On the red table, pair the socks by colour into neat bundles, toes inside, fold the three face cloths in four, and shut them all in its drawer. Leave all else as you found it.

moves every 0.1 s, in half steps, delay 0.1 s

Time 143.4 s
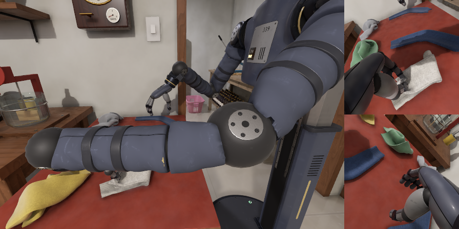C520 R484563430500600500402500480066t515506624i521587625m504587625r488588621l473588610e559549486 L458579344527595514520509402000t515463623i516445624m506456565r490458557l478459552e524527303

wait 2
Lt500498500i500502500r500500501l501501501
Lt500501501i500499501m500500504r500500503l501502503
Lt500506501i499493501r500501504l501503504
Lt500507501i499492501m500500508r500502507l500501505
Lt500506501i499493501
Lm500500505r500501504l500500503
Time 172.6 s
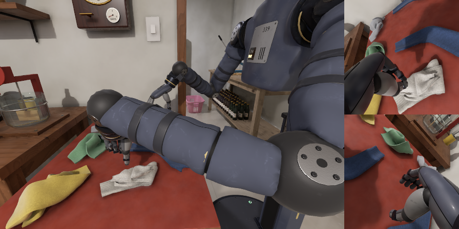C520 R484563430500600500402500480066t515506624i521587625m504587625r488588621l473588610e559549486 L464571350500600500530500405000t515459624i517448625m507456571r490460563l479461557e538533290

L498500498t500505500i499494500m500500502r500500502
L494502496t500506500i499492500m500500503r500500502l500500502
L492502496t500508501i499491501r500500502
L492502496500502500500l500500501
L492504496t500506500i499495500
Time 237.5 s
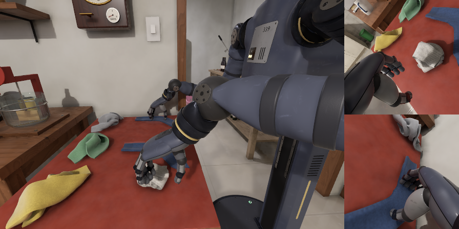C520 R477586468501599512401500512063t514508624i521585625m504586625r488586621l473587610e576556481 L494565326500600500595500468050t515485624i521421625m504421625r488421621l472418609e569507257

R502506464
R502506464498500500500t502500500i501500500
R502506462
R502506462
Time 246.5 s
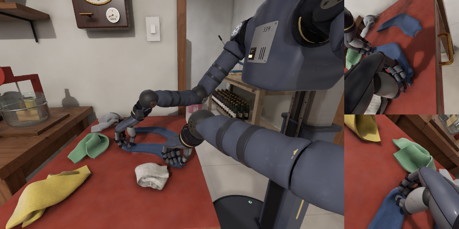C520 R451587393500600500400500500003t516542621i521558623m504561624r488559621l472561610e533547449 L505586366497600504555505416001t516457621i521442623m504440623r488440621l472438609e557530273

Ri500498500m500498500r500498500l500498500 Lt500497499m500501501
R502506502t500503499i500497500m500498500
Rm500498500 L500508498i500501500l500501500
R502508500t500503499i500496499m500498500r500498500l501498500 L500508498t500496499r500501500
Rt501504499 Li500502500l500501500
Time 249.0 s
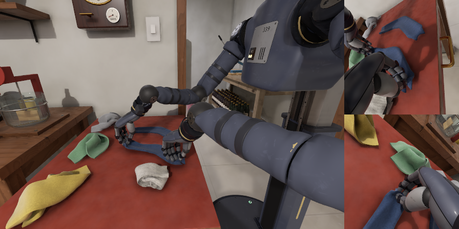C520 R451581394500600500400500500000t516544622i521558624m504556624r488553621l473556610e533547450 L505580366497600504555505416000t515456622i521443624m504444624r488446621l472444609e556528273

R500492498 L500492500m500501500l501501500
L500496500
hold
Lt501494498r500501500
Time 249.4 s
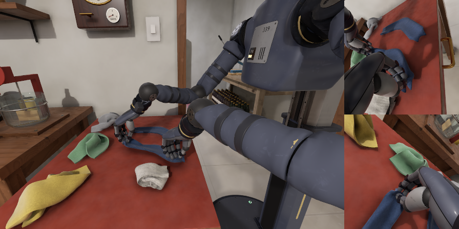C520 R451580393500600500400500500000t516544622i521558624m504556624r488553621l473556610e532547450 L505579366497600504555505416000t515456622i521443624m504444624r488446621l473445609e555527272

Li500505499
R500496502 L500498500
R500490502 L500490500i499506498m500502499
R500478502 L500478502498500498500t501493498l500501500
R500464502 L500464504496500498500
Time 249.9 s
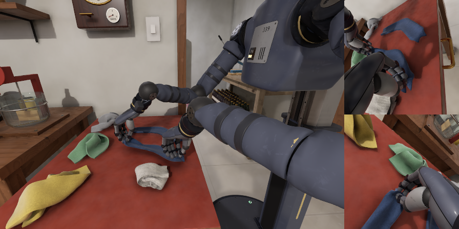C520 R451577394500600500400500500000t516544622i521558624m504556624r488553621l473556609e532546450 L505577366498600503555504416000t515455622i521443625m504444624r488447621l473445609e555527272

R498454504 L500456506496500498500
R498454508500498500500 L500456508496500496500t501493497i500506498r500501500
R501462512e487488515 L501464512496500496500
R499474516e487488523 L499474518
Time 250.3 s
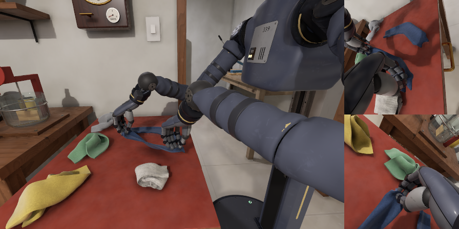C520 R451568395500600500400500499000t516544622i521558624m504556624r488553621l473556609e529544451 L505568367499600500555501416000t515455622i521443625m504444624r488448621l473446609e550525274

R497484526e488486535 L500484528500498500500
R500488536500498500500e494488542 L500488538500496500500
R501490546500496500500e500492544 L501490548500496500500
R499490552e510502538 L501490558500494500500
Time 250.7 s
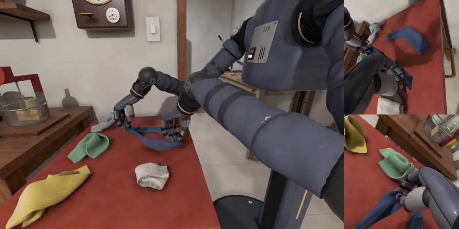C520 R451565402500600500400500498000t516544622i521558624m504556624r488553621l473556609e528542459 L505565375500600500557500418000t515454622i521445624m504444624r488448621l473446609e545529280

R499492556500498500500e516506533 L501492562500494500500
R499494558500498500500e516504537 L501494562500494500500
R499498558500498500500 L499496558
R499498554 L501498556500496502500
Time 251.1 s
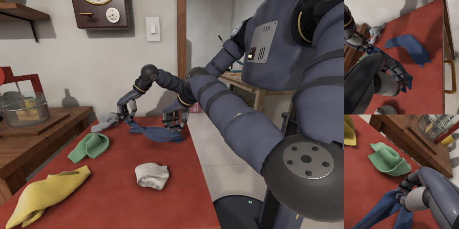C520 R451564414500600500400500496000t516544622i521558624m504556624r488553621l473556609e531543467 L505564388500600500560500420000t515454622i521445624m504444624r488448621l473446609e538535292

R499500550 L501500554
R501502548 L503502552500496500500
R501504548 L503504550
R501506548 L501504550500498500500
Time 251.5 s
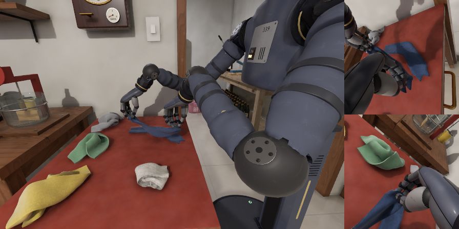C520 R451564425500600500400500496000t516544622i521558624m504556624r488553621l473556609e534542474 L505564399500600500562500421000t515454622i521445624m504444624r488448621l473446609e534539304

R501508550 L501506550
R501510548 L503510552500498500500
R501510546 L503510548
R502510542 L502510542500498500500
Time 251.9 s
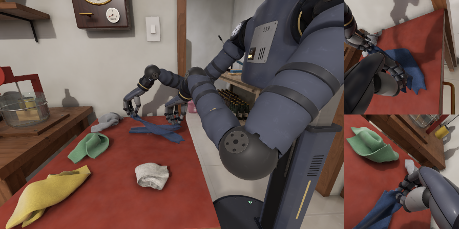C520 R451566435500600500400500496000t516544622i521558624m504556624r488553621l473556609e538542481 L506566410500600500563500422000t515454622i521445624m504444624r488448621l473446609e532541314

R502508532 L502508532
R499506520 L501506522
R501504510 L501504512
hold
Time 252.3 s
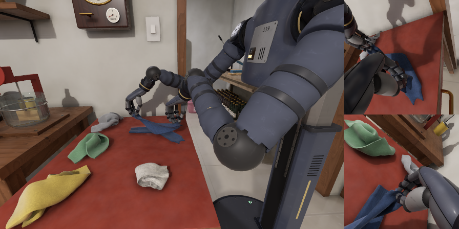C520 R451568440500600500400500496000t516544622i521558624m504556624r488553621l473556609e540542484 L506568415500600499563500423000t515454622i521445624m504444624r488448621l473446609e532542319

hold
hold
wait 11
Re501508490
Re508524469
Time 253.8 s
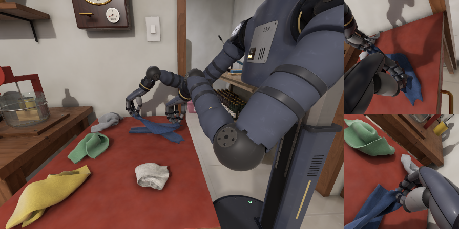C520 R451568440500600500400500496000t516544622i521558624m504556624r488553621l473556609e541542483 L506568415500600500563500423000t515454622i521445624m504444624r488448621l473446609e532542319

Re513534449
Re515536439
Re512534435
Re511530437
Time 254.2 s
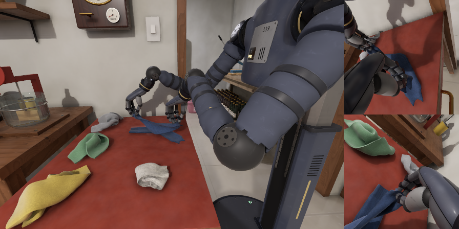C520 R451568440500600499400500496000t516544622i521558624m504556624r488553621l473556609e543549471 L506568415500600500563500423000t515454622i521445624m504444624r488448621l473446609e532542319

Re506516458
hold
hold
hold
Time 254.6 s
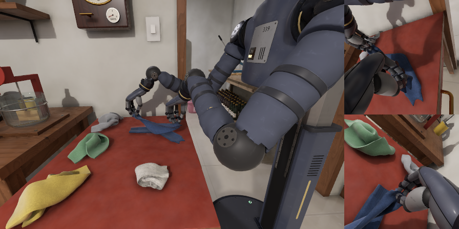C520 R451568440500600500400500496000t516544622i521558624m504556624r488553621l473556609e544552466 L506568415500600500563500423000t515454622i521445624m504444624r488448621l473446609e532542319

hold
R500494500502500500500 L500494500
R500486500504500500500 L500486500502500498500
R502476500506500500500 L500476502506500494500
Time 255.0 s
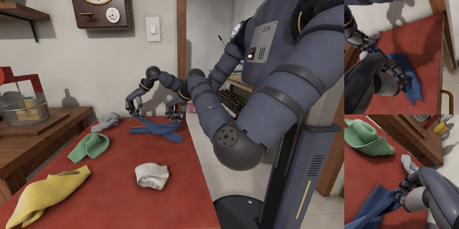C520 R451566440500600501400500496000t516544622i521558624m504556624r488553621l473556609e544551466 L506566415500600500563500423000t515454622i521445624m504444624r488448621l473446609e531542319

R504468502510500499500 L500468502508500492500
R504462504512500501500 L500462506508500492500e484488501
R504462506514500501500 L500460508508500492500
R507470510512500499500 L503468512507500490500
